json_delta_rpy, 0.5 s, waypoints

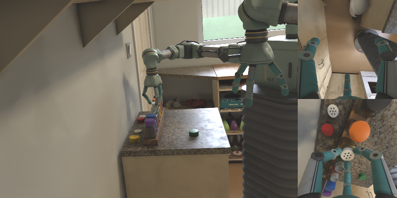R 438 -503 119, 0 0 -100, -75 66 1, 34, tips 0 -25 146, 22 12 146, -22 13 146. L 483 223 317, 0 0 -100, 0 -100 0, 142, tips 0 82 147, 71 -41 147, -71 -41 147. Base. Camera 1115 804 568, -42 -86 -28, -88 46 -10

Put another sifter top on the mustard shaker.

{"right": {"position": {"x": 0.2, "y": 0.2, "z": -2.3}, "grip": 0.27, "thumb": {"thumb_x": 0.0, "thumb_y": -2.4, "thumb_z": 0.1}, "index": {"index_x": 2.1, "index_y": 1.3, "index_z": 0.1}, "middle": {"middle_x": -2.1, "middle_y": 0.9, "middle_z": -0.2}}, "left": {"position": {"x": -0.1, "y": 0.1, "z": 0.0}}, "base": {"forward": 0.0, "left": -0.2, "turn_left": 0.0}}
